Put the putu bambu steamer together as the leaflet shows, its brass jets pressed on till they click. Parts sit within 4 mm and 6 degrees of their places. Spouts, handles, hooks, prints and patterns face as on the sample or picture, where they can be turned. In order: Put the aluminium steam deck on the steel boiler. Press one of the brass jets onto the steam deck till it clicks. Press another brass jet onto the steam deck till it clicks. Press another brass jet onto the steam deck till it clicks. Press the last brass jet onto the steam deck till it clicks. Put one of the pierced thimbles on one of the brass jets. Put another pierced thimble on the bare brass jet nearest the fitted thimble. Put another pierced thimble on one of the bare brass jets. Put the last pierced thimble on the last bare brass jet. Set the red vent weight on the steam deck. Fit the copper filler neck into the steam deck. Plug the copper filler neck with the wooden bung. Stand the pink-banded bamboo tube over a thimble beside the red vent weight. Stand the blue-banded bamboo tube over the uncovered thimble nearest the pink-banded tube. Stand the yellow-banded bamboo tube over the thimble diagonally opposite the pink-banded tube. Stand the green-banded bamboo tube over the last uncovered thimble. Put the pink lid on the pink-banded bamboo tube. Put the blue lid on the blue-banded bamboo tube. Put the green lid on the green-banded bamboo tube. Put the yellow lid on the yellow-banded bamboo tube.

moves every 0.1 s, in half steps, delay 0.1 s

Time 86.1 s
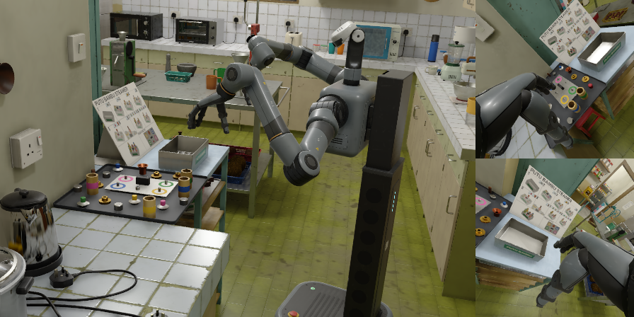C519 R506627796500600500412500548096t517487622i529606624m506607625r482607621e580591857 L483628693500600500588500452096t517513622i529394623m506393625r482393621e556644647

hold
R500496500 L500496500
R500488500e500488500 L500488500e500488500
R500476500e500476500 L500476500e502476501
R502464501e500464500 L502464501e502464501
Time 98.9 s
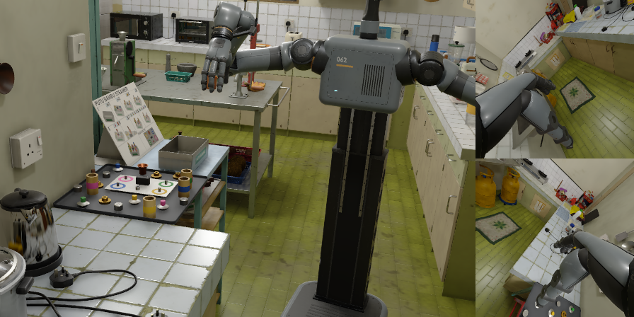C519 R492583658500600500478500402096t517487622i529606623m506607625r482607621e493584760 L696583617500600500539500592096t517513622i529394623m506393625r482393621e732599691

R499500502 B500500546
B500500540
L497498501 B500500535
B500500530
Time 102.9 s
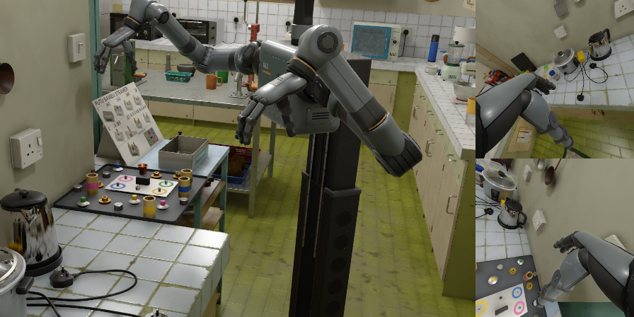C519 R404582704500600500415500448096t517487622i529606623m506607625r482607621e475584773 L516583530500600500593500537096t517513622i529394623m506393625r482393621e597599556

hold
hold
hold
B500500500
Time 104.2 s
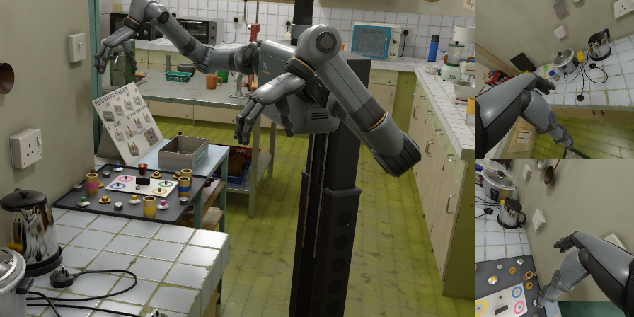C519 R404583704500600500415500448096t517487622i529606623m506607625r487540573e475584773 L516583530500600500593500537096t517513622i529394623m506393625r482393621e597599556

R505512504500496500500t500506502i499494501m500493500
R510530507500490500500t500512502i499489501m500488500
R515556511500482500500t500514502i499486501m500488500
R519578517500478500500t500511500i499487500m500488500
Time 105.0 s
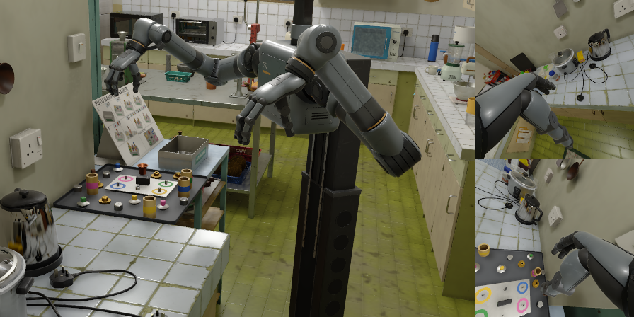C519 R409604709500600500428500431062t517506623i527584625m506586625r487540567e487598777 L516583530500600500593500537096t517513622i529394623m506393625r482393621e597599556

R523604517500474500500t500511500i500495500m500490500
R523602517501474498500t500508500i500495500m500495500
R523600518501474498500t500502500i500498500m500497500
R523602518500474500500t500502500
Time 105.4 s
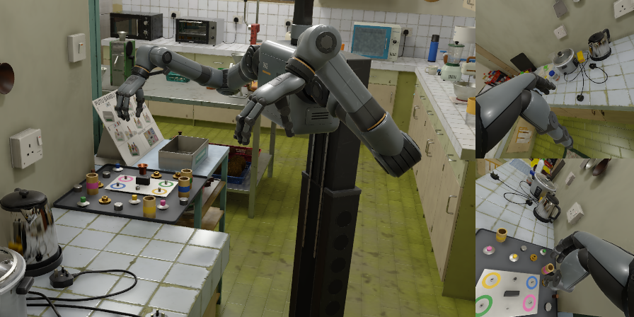C519 R414627713500600500443500418038t517519624i526574625m506573625r487540567e498607778 L516583530500600500593500537096t517513622i529394623m506393625r482393621e597599556

R523602517498476499500t500502500i500498500m500497500
R522602516500476500500t499500500i500499500m500499500
R522604516500474500500t500501500i500501500
R521600518500476500500t500501500i500501500m500501500
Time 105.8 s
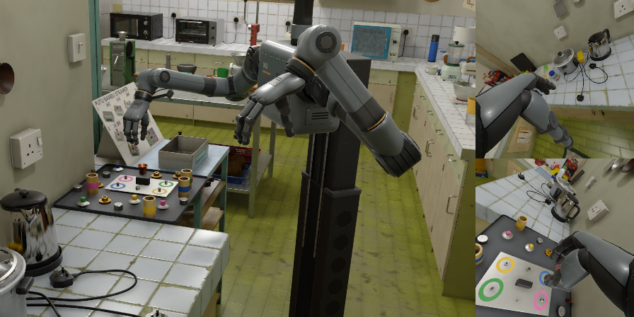C519 R419650716500600500459500409034t517521624i526571625m506571625r487540567e505612778 L516583530500600500593500537096t517513622i529394623m506393625r482393621e597599556

R520592515500480500500
R516578513499482502500
R511556509500488500500
R507536505500492500500
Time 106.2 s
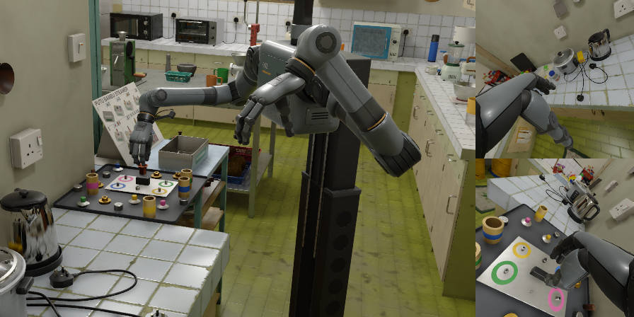C519 R422670720500600499475499403034t517522624i526572625m506572625r487540567e508616776 L516583530500600500593500537096t517513622i529394623m506393625r482393621e597599556

R502520501
R502512501
R502506501
hold
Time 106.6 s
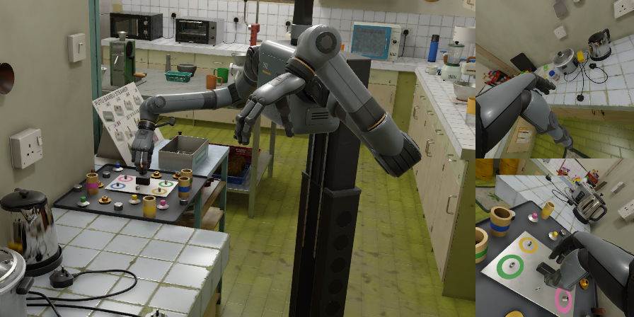C519 R423676720500600499478499402034t517522624i526572625m506572625r487540567e508617775 L516583530500600500593500537096t517513622i529394623m506393625r482393621e597599556

R500500500
hold
hold
R492508494500498500500
R488518488499498502500
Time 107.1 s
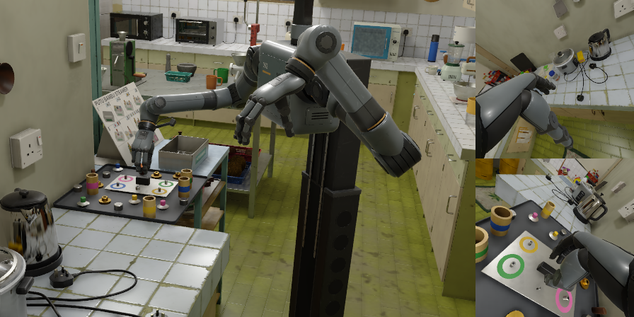C519 R423676720500600499478499402034t517522624i526572625m506572625r487540567e508617775 L516583530500600500593500537096t517513622i529394623m506393625r482393621e597599556

R491528492
R497536497
R500534500
R502528501
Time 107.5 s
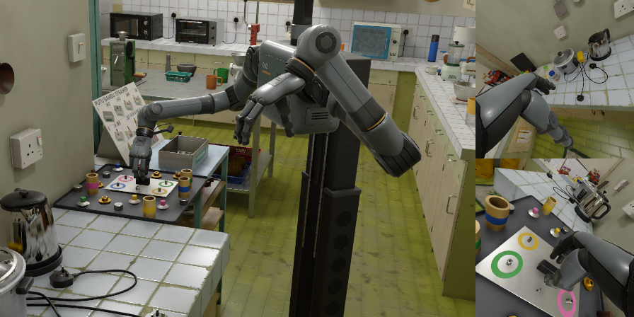C519 R421683719499600499479499402034t517522624i526572625m506572625r487540567e506620772 L516583530500600500593500537096t517513622i529394623m506393625r482393621e597599556

R500514500
hold
hold
hold
Rt500505500i499495500m500495500
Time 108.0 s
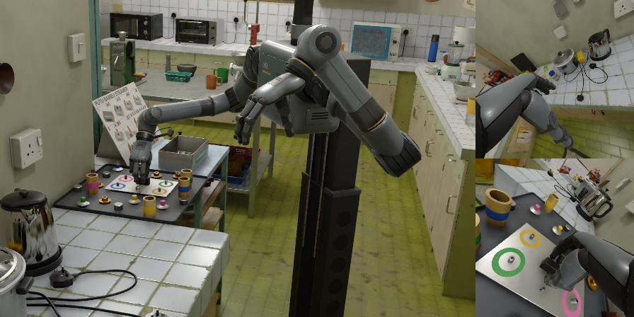C519 R421685719499600499479499402034t517522624i526572625m506572625r487540567e506621771 L516583530500600500593500537096t517513622i529394623m506393625r482393621e597599556

hold
Rt500505500i499494500m500495500
Rt500504500i499494500m500495500
Rt500504500i499494500m500495500
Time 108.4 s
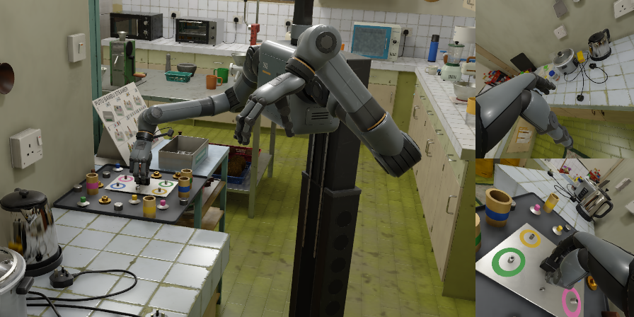C519 R421685719499600499479499402023t517527624i525566625m506567625r487540567e506621771 L516583530500600500593500537096t517513622i529394623m506393625r482393621e597599556

Rt500504500i499494500m500495500
Rt500504500i500499500m500495500
Rt500505500m500500499
Rt500501500i500497499m500499499
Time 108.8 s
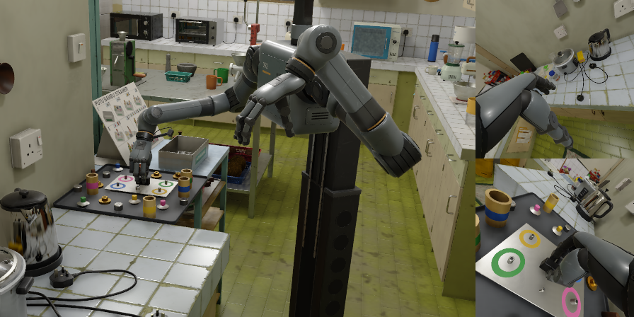C519 R421685718499600499479499402015t517531624i525563625m506562625r487540567e506621771 L516583530500600500593500537096t517513622i529394623m506393625r482393621e597599556

Rt501510497i499491498m500494498r500500499
Rt502519493i499486496m500488496r500500497
Rt503527489i499482494m500485494
R501488503m500486493r500500497
R501468503t503527489m500486494r500500497
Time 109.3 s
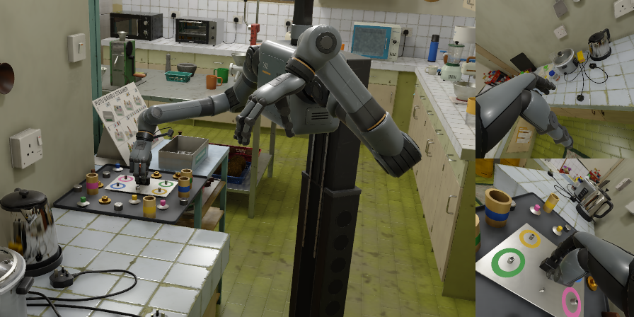C519 R422685718499600499479499402012t517533623i525561625m506561625r487540564e506621771 L516583530500600500593500537096t517513622i529394623m506393625r482393621e597599556

R499440502500502500500r500500497
R501416503500504500500r500500497
R509408515499512502500
R519418537499524502500m500485493r500500497
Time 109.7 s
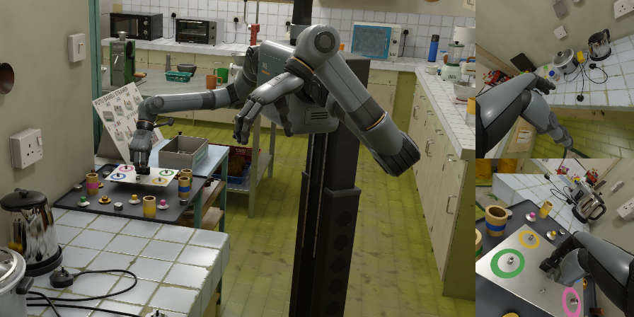C519 R422673720499600499476499403011t516533623i525561625m506561625r487540561e507617774 L515583530500600500593500537096t517513622i529394623m506393625r482393621e597599556

R527440553500532500500
R529456560500536500500
R529466560500536500500t504527489r500501499
R529470558500536500500e567496505
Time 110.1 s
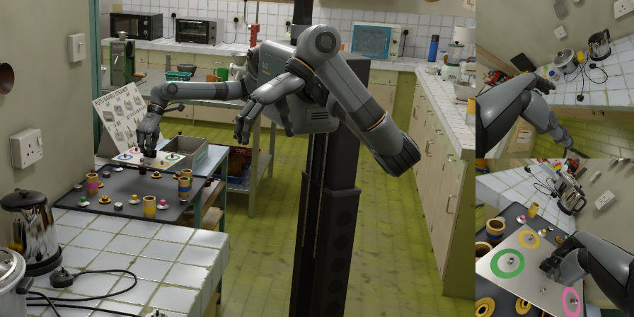C519 R427661731498600499454499411011t516533623i525561625m506561625r487540558e519612781 L515583530500600500593500537096t517513622i529394623m506393625r482393621e597599556

R528474556500536500500e568498499
R528476556500538500500r500501499
R528478556500536500500
R530482557501536498500
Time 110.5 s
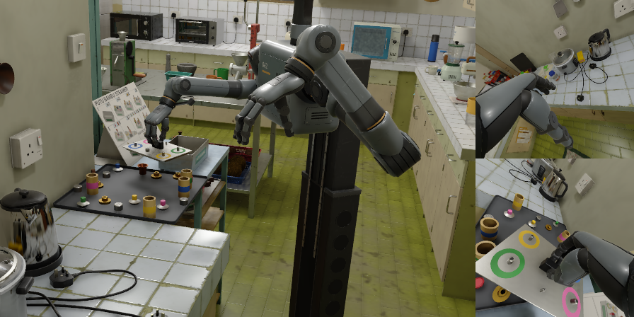C519 R433657744498600499431498428011t516533623i525561625m506561625r487542557e534611781 L515583530500600500593500537096t517513622i529394623m506393625r482393621e597599556

R529484558501536498500
R529484558500536500500
R528486556500536500500
R528488556502536501500
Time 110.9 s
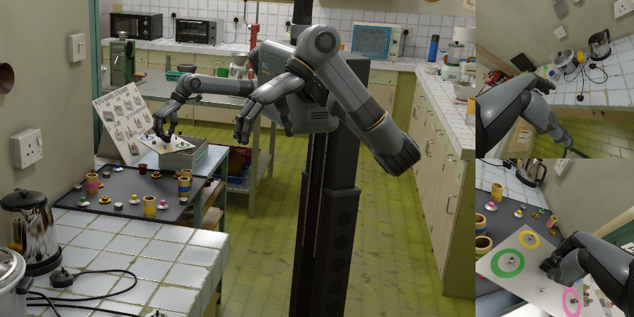C519 R439654757499600499414499449011t517533623i525561625m506561625r487542557e547610779 L515583530500600500593500537096t517513622i529394623m506393625r482393621e597599556

R528488556502536501500
R530490557500536500500
R529494558500536500500
R528496556500536500500
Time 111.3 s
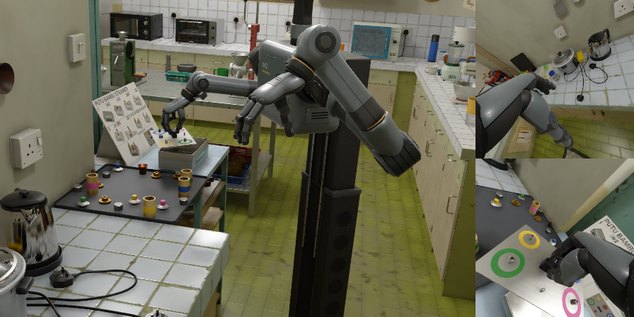C519 R445653770499600499403499475011t517533623i525561625m506561625r487542557e557610775 L515583530500600500593500537096t517513622i529394623m506393625r482393621e597599556

R528496556502536501500
R528500556502536501500
R528504556500536500500
R527510553500534500500
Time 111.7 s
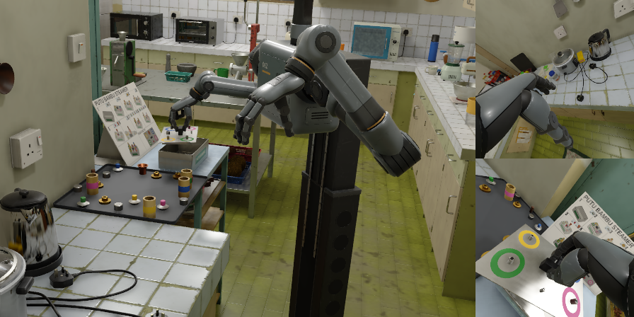C519 R451654783499600499400499502011t517533623i525561625m506561625r487542557e563612769 L515583530500600500593500537096t517513622i529394623m506393625r482393621e597599556

R524514545503530499500
R517516531503522499500
R511514520500512500500
R507514509500506500500
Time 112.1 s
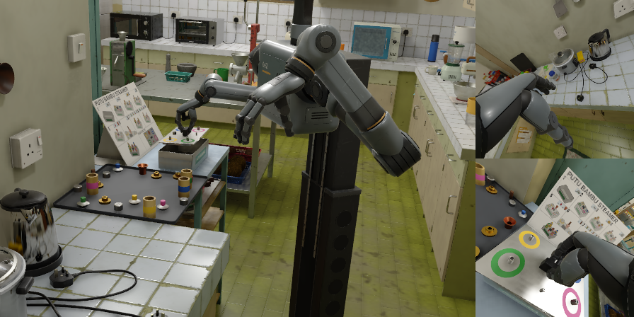C519 R455659792499600500402499522011t517533623i525561625m506561625r487542557e566615764 L515583530500600500593500537096t517513622i529394623m506393625r482393621e597599556

R505510504502504501500
R502506501
R502500501
hold
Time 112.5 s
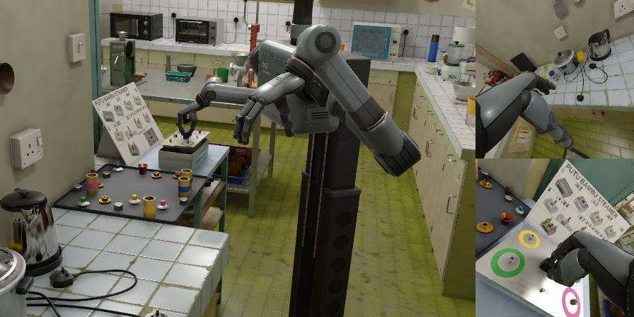C519 R456662793499600500403499525011t517533623i525561625m506561625r487542557e566616763 L515583530500600500593500537096t517513622i529394623m506393625r482393621e597599556

R501494498
hold
hold
R501494498
hold
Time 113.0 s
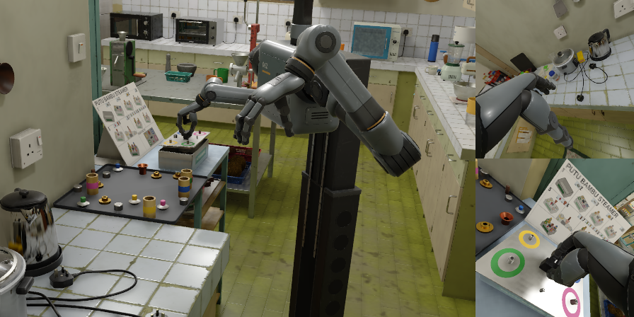C519 R456662793499600500403499524011t517533623i525561625m506561625r487542557e566616763 L515583530500600500593500537096t517513622i529394623m506393625r482393621e597599556

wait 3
R502492496t505527489m500485492r500501499
hold
R503492499
hold
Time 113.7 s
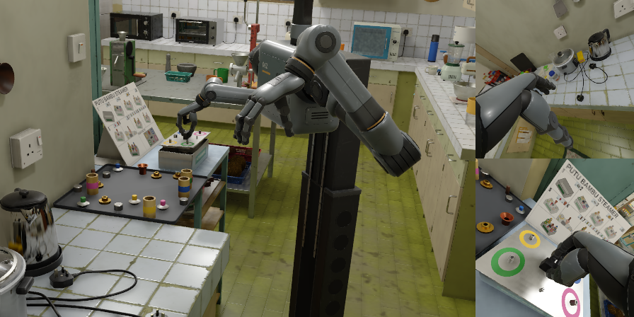C519 R456662793499600500403499524011t518533623i525561625m506560625r486543556e566616763 L515583530500600500593500537096t517513622i529394623m506393625r482393621e597599556

hold
R501494498
R500498500501500503500
R499502502502498505500
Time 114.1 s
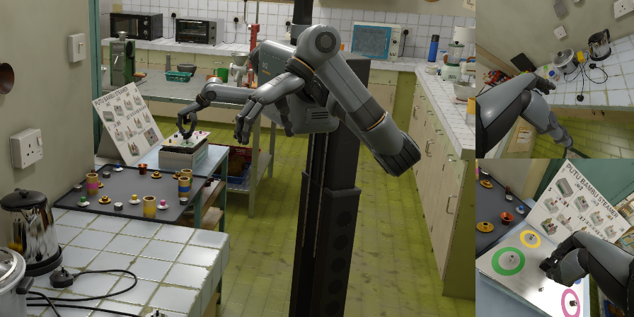C519 R456662793499600500403499524011t518533623i525561625m506560625r486543556e566616763 L515583530500600500593500537096t517513622i529394623m506393625r482393621e597599556

R499502502501496507500
R499502502502496505500
R499504502502498505500
R500506500
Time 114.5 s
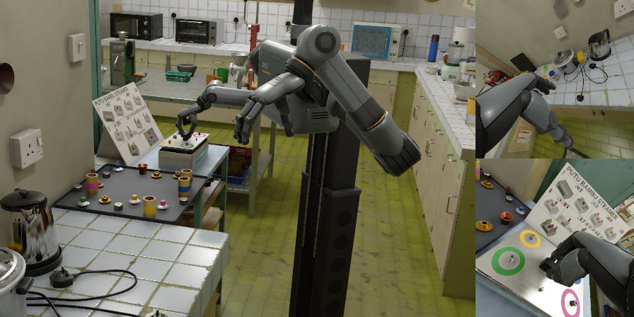C519 R455664794495600502403495522011t518533623i525561625m506560625r486543556e567617762 L515583530500600500593500537096t517513622i529394623m506393625r482393621e597599556

R500504500501498503500
R501504498
R501504498
R503504499
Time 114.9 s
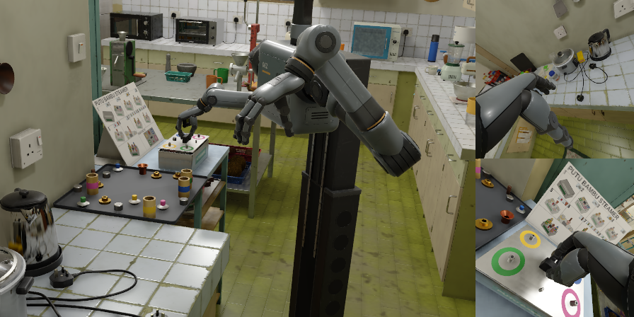C519 R455667794494600502402494521011t518533623i525561625m506560625r486543556e567617761 L515583530500600500593500537096t517513622i529394623m506393625r482393621e597599556

R503504499
R501504498
hold
Rt503527489
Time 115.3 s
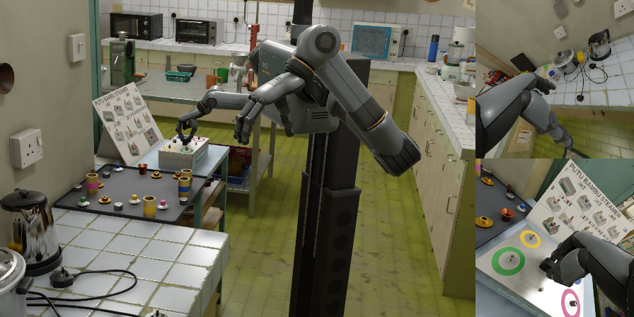C519 R455669794494600502402493521011t518533623i525561625m506560625r486543556e567618760 L515583530500600500593500537096t517513622i529394623m506393625r482393621e597599556

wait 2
R503500499t501514495i499491497m500493496
Rt501500500i500499500m500499500
Rt500499500i500501500m500501500
Rt500498500i500501500m500501500
Rt500499500i500502500m500502500
